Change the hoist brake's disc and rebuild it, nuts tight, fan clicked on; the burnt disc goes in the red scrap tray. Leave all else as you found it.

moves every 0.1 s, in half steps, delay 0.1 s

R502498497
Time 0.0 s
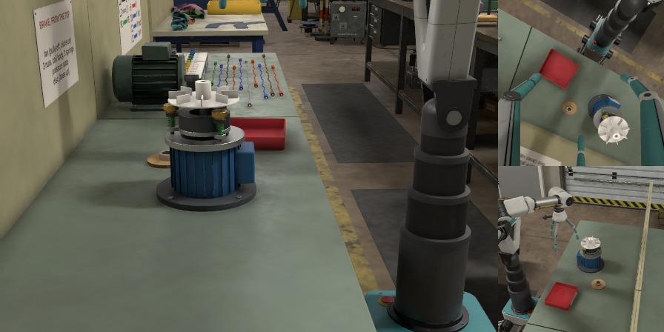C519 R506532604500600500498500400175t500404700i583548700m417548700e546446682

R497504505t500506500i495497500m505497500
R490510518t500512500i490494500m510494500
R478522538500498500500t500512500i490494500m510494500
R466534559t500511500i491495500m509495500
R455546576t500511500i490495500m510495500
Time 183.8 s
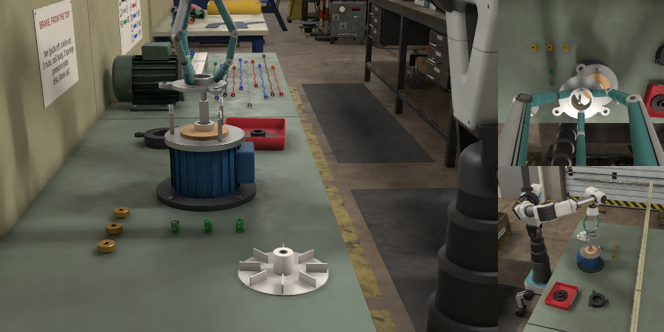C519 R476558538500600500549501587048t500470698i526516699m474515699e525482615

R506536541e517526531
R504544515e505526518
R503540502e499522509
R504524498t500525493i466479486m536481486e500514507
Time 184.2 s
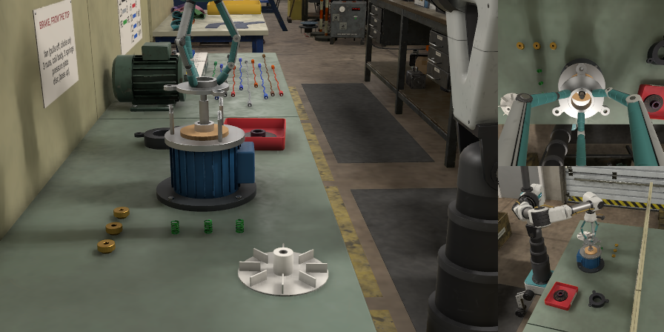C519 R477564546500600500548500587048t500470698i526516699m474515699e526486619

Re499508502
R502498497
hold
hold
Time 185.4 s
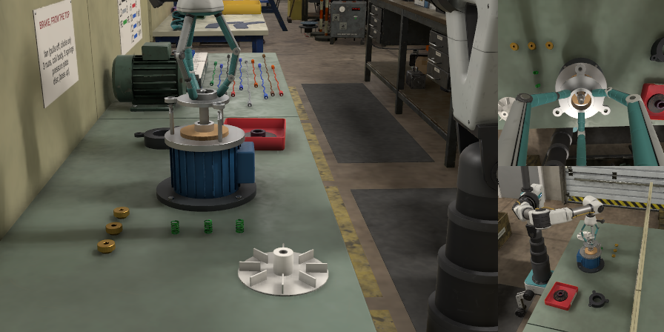C519 R476569546500600500552500586048t500470698i526516699m474516699e526487619

R504506498i464481486
R504506498
R502506497
R502506497
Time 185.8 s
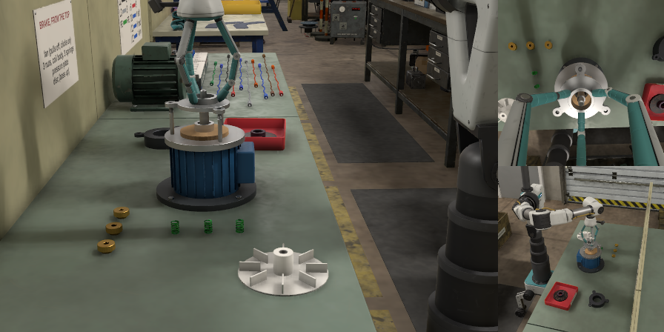C519 R477571546500600500552500586048t500470698i526516699m474516699e525488619

R502506497
R502506497
R501508498
R501508498
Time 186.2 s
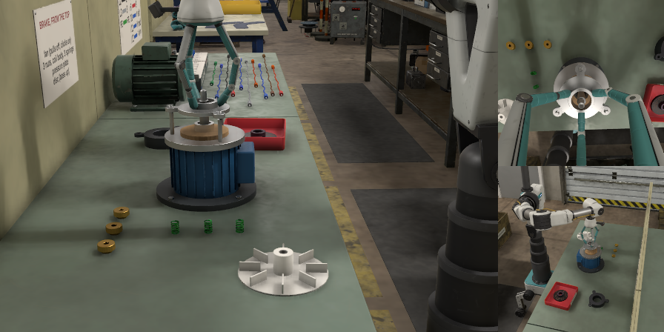C519 R477573546500600500552500586047t500470698i526516699m474516699e525489619

R504508498
R504506498
R504506498i464482486m535478486
R502506497
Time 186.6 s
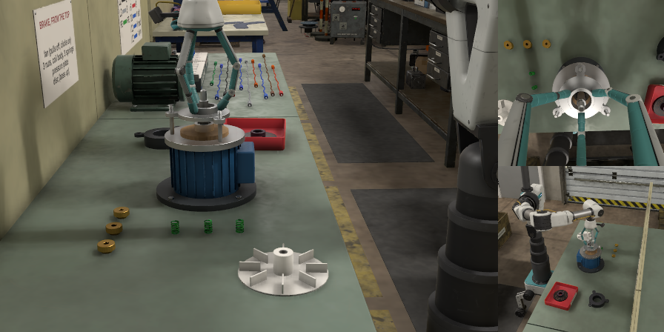C519 R477576546500600500552500586047t500470698i526516699m474516699e525490620

R502506497e502502504
R502508497e502502504
R502506497e502502504
R502506497e499508502
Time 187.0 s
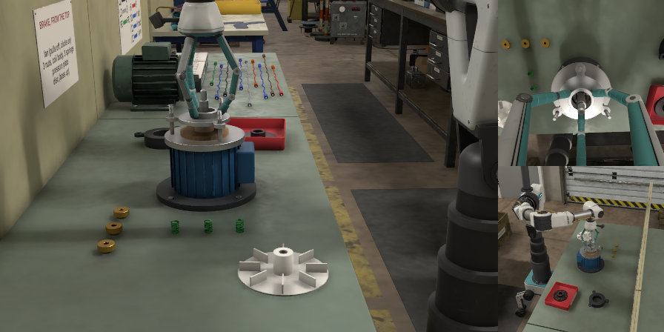C519 R477578546500600500552500586047t500470698i526516699m474516699e524491619

R502506497e499508502
R502508497e499508502
R502508497e500506503
R502508497e500506503
